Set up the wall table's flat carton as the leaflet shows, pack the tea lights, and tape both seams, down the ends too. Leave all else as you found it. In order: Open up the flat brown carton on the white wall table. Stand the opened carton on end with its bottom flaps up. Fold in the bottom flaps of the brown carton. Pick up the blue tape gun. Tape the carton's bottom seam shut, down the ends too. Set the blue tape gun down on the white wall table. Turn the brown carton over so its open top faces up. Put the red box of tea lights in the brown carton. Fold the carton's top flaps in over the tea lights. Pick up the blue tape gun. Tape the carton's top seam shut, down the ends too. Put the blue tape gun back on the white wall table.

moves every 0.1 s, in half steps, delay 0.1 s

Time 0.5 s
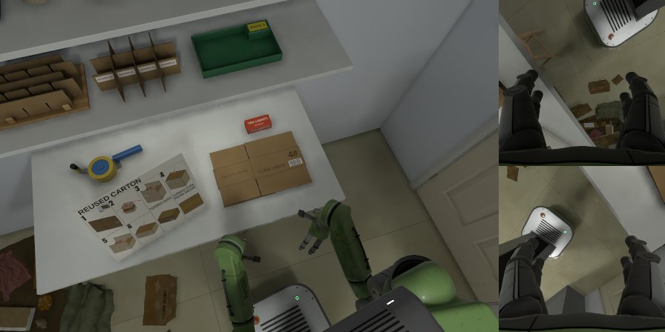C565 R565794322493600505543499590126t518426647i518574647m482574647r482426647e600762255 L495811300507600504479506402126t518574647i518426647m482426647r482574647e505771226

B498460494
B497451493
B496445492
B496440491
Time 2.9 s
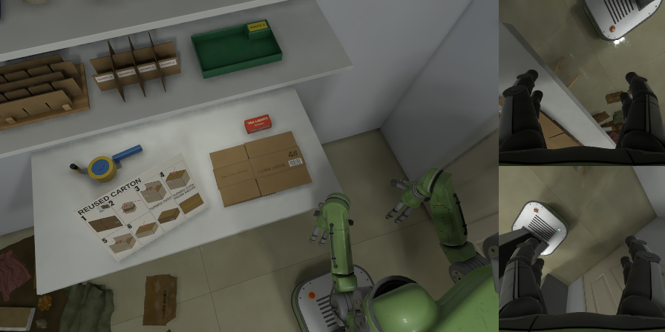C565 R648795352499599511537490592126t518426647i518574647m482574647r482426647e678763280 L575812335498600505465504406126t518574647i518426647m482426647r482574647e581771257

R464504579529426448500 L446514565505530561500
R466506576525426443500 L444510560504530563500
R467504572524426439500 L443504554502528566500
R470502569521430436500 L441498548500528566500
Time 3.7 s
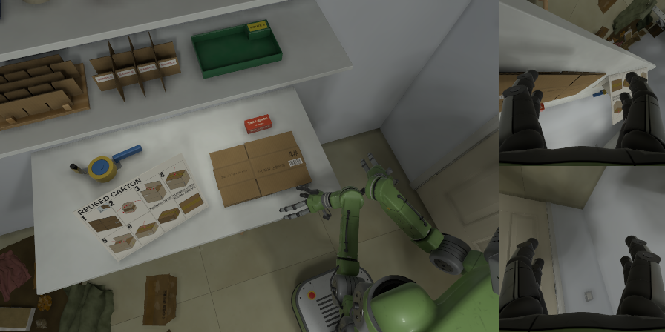C565 R636795384539569561427483567126t518426647i518574647m482574647r482426647e668767294 L549813357425564519445459427126t518574647i518426647m482426647r482574647e584775268

R469490567511438422500 L448472544488534568500
R467488568510440420500 L454472544484536567500
R467488568510440418500 L457472548479536566500
R465490566507442417500 L463476552475540563500
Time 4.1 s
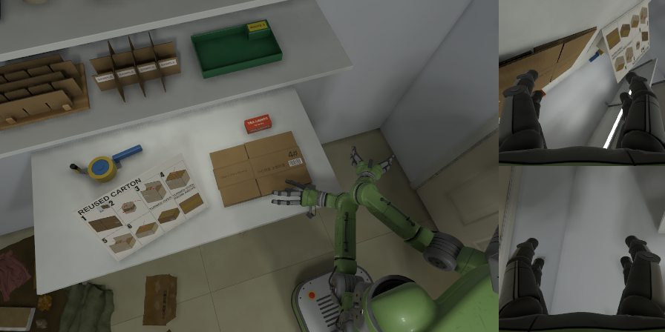C565 R629792399540541582409527531126t518426647i518574647m482574647r482426647e664768297 L538806367410528534457428445126t518574647i518426647m482426647r482574647e584778270

R465490566507444417500 L467482557471540560500
R465492566507446415500 L471488560468542555500
R466494562509448414500e503502510 L472494562463544552500
R467494559511448414500e505498511 L472498562460544549500
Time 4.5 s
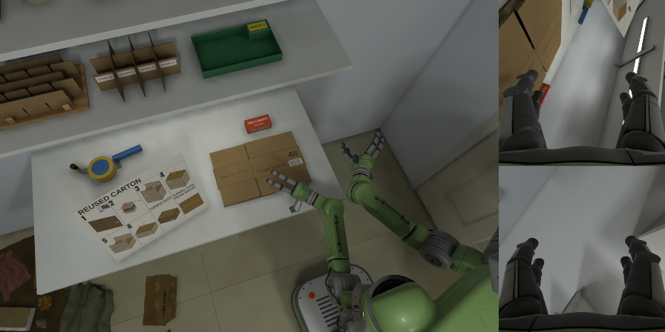C565 R621789413522518596434575502126t518426647i518574647m482574647r482426647e663771299 L532802380417503556479406473126t518574647i518426647m482426647r482574647e582780270

R468496557510448412500 L468500563459544545500
R472496554512448411500 L468500561458546541500
R473494551516450412500 L467494557457546539500
R476492546521450413500 L469486553459546539500
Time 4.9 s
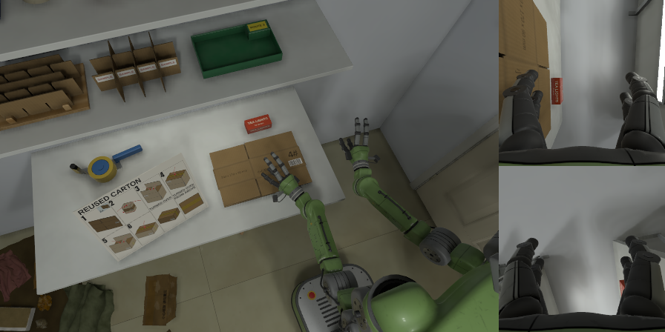C565 R613788425493504600491599495126t518426647i518574647m482574647r482426647e663770302 L526802394438500578506400504126t518574647i518426647m482426647r482574647e579780272

R479490542523450414500 L471476546461546538500
R483488534526450416500 L476468538465546537500
R485490529529450419500 L480460531465546537500
R490492522533450420500 L486458523466546541500
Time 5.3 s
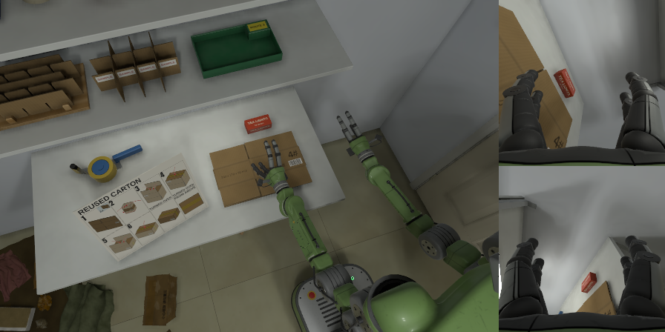C565 R607786433461501592547586519126t518426647i518574647m482574647r482426647e665772306 L521798404464510593536410523126t518574647i518426647m482426647r482574647e574777275

R493492519536450421500 L490458515465544543500
R494492514538448421500 L496460509463544546500
R496496514540446422500 L499466504459542547500
R497502511539442424500 L501480498454538549500
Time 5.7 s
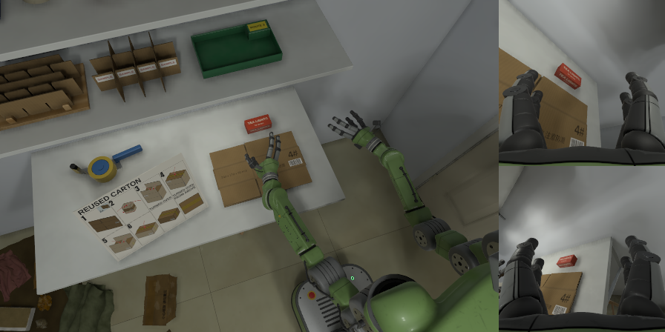C565 R604785437433509574570542558126t518426647i518574647m482574647r482426647e667782314 L520791407488527596569433528126t518574647i518426647m482426647r482574647e567772280

R498508509537440427500 L503490495450534550500
R502510508533438428500 L503500495446526551500
R504514507530438431500 L501508498446518551500
R504510505525442441500 L502510499451510547500
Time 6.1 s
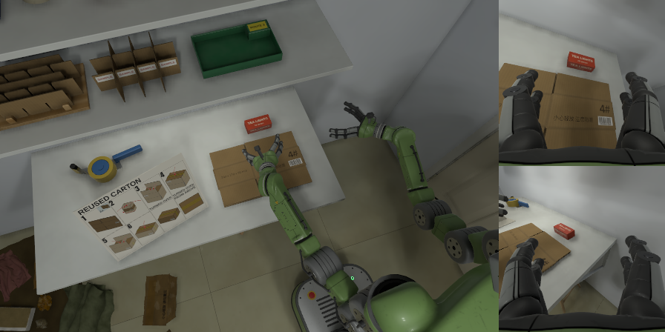C565 R603788438418532547546490588126t518426647i518574647m482574647r482426647e667776330 L520790406493556582592472527126t518574647i518426647m482426647r482574647e563763287

R502508499517450451500 L504506501461504538500
R501502498508470471500 L504500499477500523500
R501496496502488487500
hold
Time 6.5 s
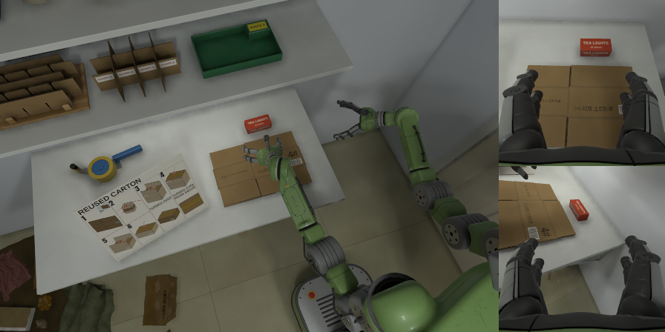C565 R603790438418551528514471595126t518426647i518574647m482574647r482426647e666766344 L520792407480571568596501528126t518574647i518426647m482426647r482574647e564758293

R499496496 L501498498
hold
R500506500e499502504 L500508500e498502507
R500520500e499516502 L500522500e497516505
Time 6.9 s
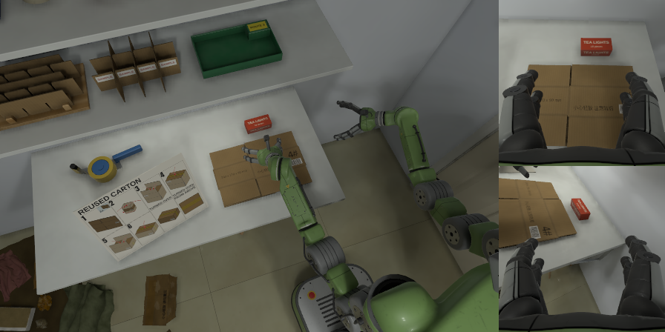C565 R603790438419551527513471595126t518426647i518574647m482574647r482426647e666765345 L520792406480571568596500528126t518574647i518426647m482426647r482574647e564758294

R501538498e499528502 L501538498e499530504
R501544496e499534502 L501544498e499536502
R501538496e499532502 L501536498e499534504
R499532498e499530502 L501530498e499532504
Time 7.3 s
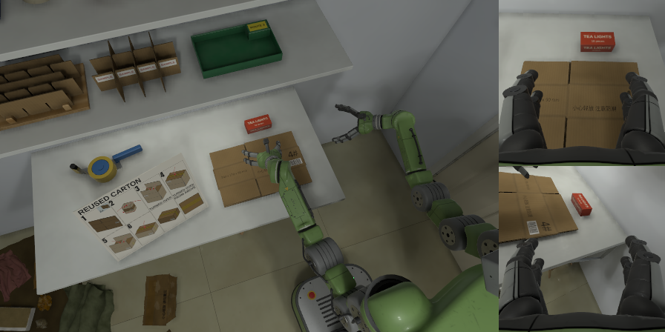C565 R603798438419552527513471595126t518426647i518574647m482574647r482426647e666770345 L520800407480571568596500528126t518574647i518426647m482426647r482574647e564763294

R499528498e499528502 L501528498e499530504
R501526498e499528504 L501528498e497530505
R501530498e499530502 L499530498e497530505
R501532498e499530502 L499530498e497532505
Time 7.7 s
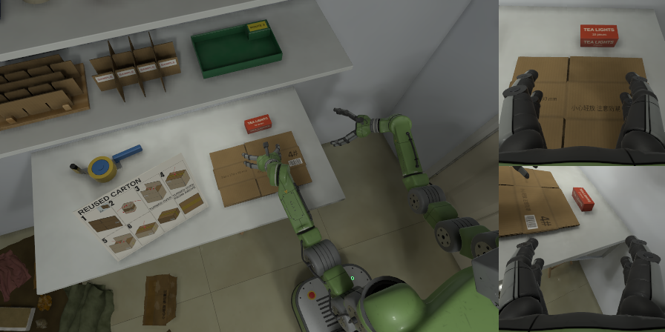C565 R603804438419551527514471595126t518426647i518574647m482574647r482426647e666777345 L520806407480571568596500528126t518574647i518426647m482426647r482574647e564769294

R499530498e499530502 L499530498e497530505
R499528498e499530504 L501528498e499530504
R499524498e499530504 L501526498e499530504
R501514496e499524504 Le497526505
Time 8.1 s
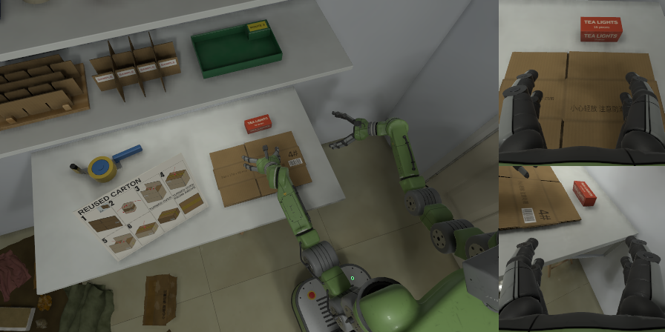C565 R603811438419552527514471595126t518426647i518574647m482574647r482426647e666783345 L520813407480571568596500528126t518574647i518426647m482426647r482574647e564776294

Re499512504 Le497512505
R501498498
hold
hold
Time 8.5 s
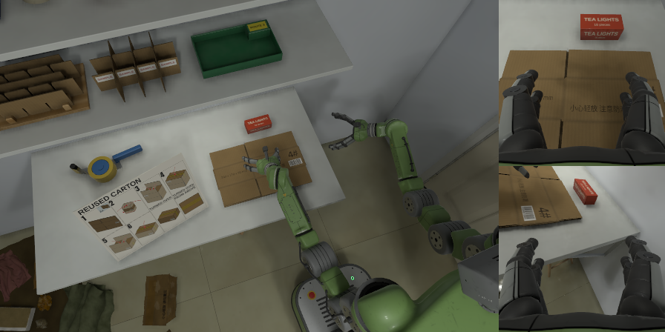C565 R603812438419551527514471595126t518426647i518574647m482574647r482426647e666787345 L520814407480571568596500528126t518574647i518426647m482426647r482574647e564779294

L495522497
R499498498 L491542498
R498498499 L491550498
L491544498
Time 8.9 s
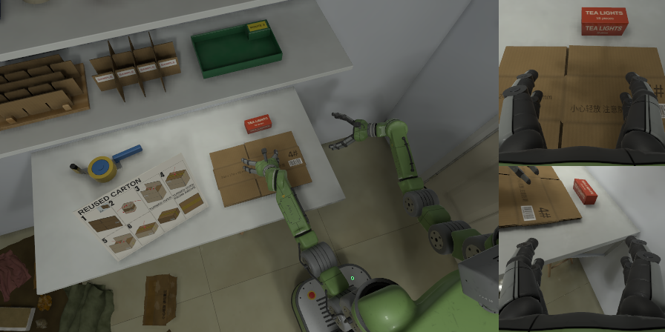C565 R603812438419551527514471595126t518426647i518574647m482574647r482426647e666787345 L519819407480571568596500528126t518574647i518426647m482426647r482574647e564780294

L495536497
R499498496 L499528496
L507520496
R499498498 L515518494500498500500
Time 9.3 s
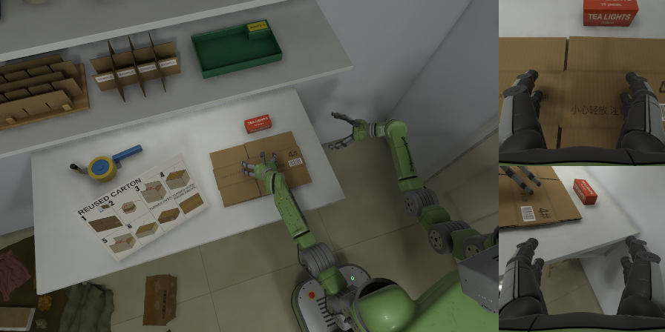C565 R602812438419552527514471595126t518426647i518574647m482574647r482426647e666787345 L518826407480571568596500528126t518574647i518426647m482426647r482574647e563783294

R499498498502500501500 L530516489499494498500
R498498499 L546516485498492499500
L557516482498492501500m500503501
L558516479498492501500m500505502r500502499
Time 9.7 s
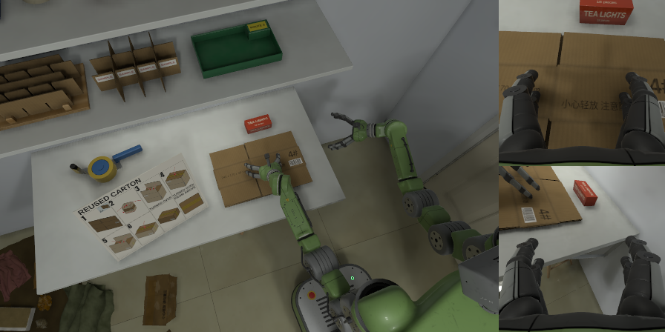C565 R602811438418551528514470594126t518426647i518574647m482574647r482426647e666787344 L524827405478570568595499532126t518574647i518426647m482422645r482573647e566784292

R500498500 L558516479498490501500m500506503
L559516481496490499500m500508503
R498498499 L557516482496490499500m500510504
L557514482498490499500m500511504r500502500
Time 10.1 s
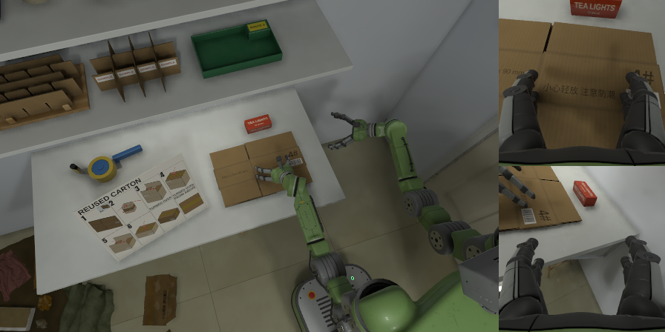C565 R602811438418551528514470594126t518426647i518574647m482574647r482426647e665787345 L535827402473570566593500538126t518574647i518426647m482421644r482574646e572786287

R498498499 L557514482499490498500m500511504
L553510483499492498500m500512505
L536496488m500512505r500498501
R499498498 L517478493
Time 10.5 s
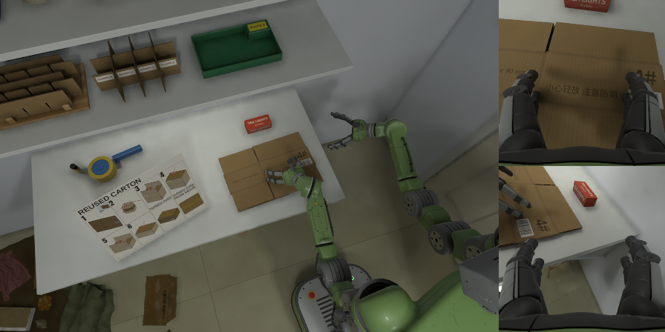C565 R602811438418551528514470594126t518426647i518574647m482574647r482426647e665787345 L545827399469570564590500543126t518574647i518426647m482424646r482577646e577787283

R498498499 L503460497m500510503r500496501
L493450496498502501500m500500499r500498500
R499498496 L456458485493518510500m500494498
L417466478488534522500m500492498
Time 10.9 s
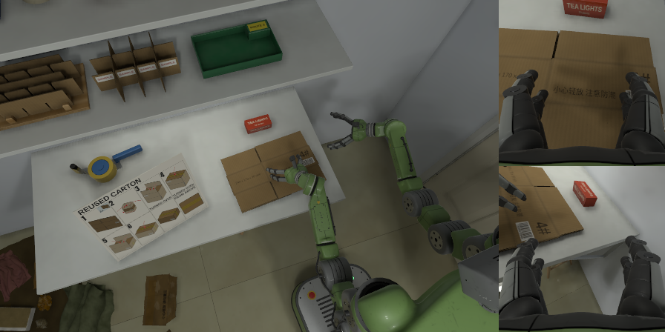C565 R601811438418551528514470595126t518426647i518574647m482574647r482426647e665787345 L545820399470571564591501542126t518574647i518426647m482433649r482573647e577785283

R499500496 L392472471484544530500
L389472467484548532500m500498499
R499502498 L388474465485548534500
L393474466487548533500
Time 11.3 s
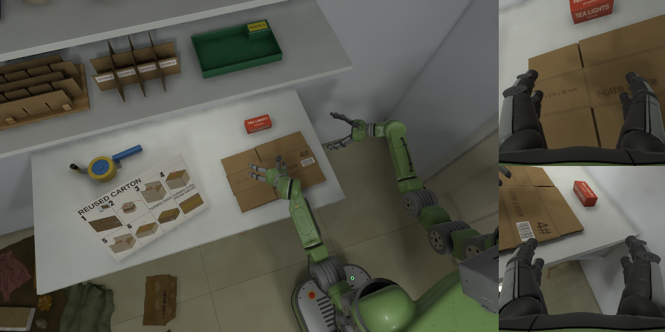C565 R601812438418551528514470595126t518426647i518574647m482574647r482426647e665787344 L524814393475572565597524511126t518574647i518426647m482427647r482573647e571783283

R501500498 L394474466488548532500
L394474464491550534500
R499500498 L396478463492554536500
R499500498 L403484465492558536500
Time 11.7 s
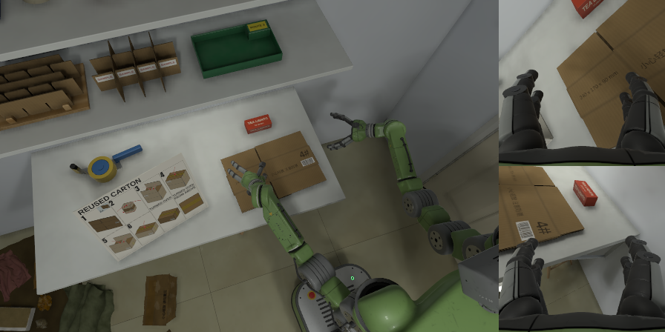C565 R601812438418551528514470594126t518426647i518574647m482574647r482426647e665787344 L502809386481572567586545476126t518574647i518426647m482426647r482573646e561781284

R499500498499500498500 L428496473493558533500
R501500498 L453508482496554528500
L481510491497534518500
L495502495
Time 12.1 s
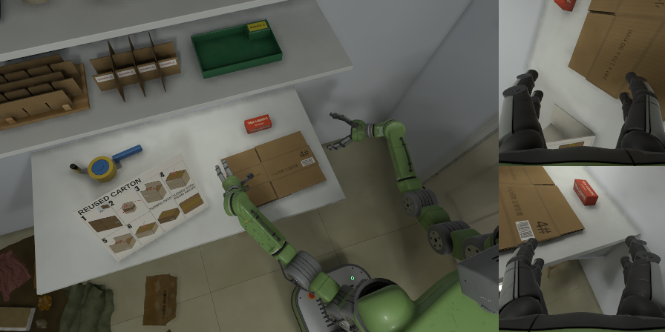C565 R601812438419552528513470595126t518426647i518574647m482574647r482426647e665787345 L489809382492572569559559445126t518574647i518426647m482426647r482573646e550778286

hold
hold
hold
hold
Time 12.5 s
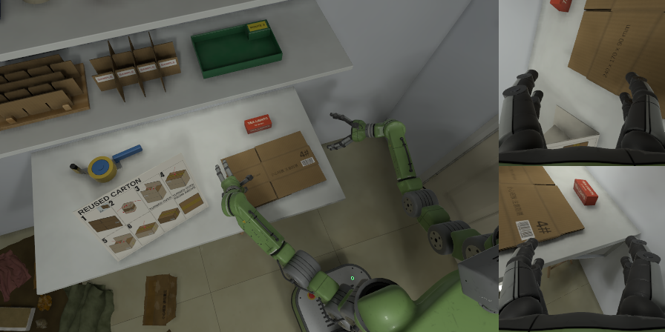C565 R601812438419552528513470595126t518426647i518574647m482574647r482426647e665787344 L489809381493573568557559443126t518574647i518426647m482426647r482573646e548778286

hold
R501498496 L501498498
hold
hold
hold
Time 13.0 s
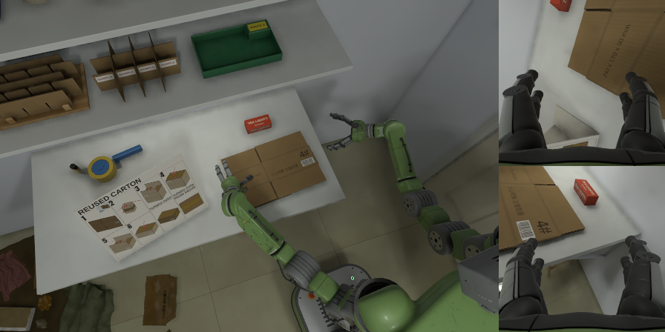C565 R601812438419552528513470595126t518426647i518574647m482574647r482426647e665787344 L489809381493573568558559443126t518574647i518426647m482426647r482573646e548778286

hold
L471500523500506500500
L442504546500512500500
L432512553500514500500
L448524542500510500500
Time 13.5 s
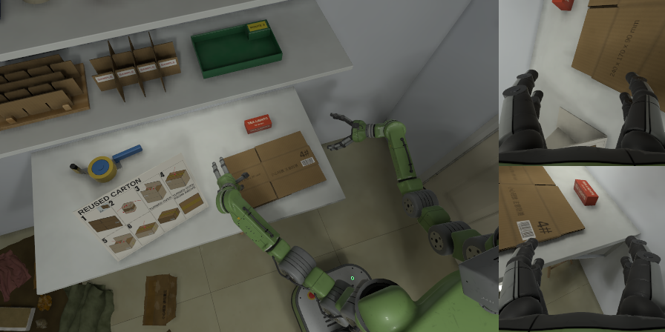C565 R601812438419551528514470595126t518426647i518574647m482574647r482426647e665787344 L483809386496573569555559441126t518574647i518426647m482426647r482574646e542774291

L474536524501506502500
R503496497 L500544508
R501496504 L521538500501498502500
R500496515 L527520501
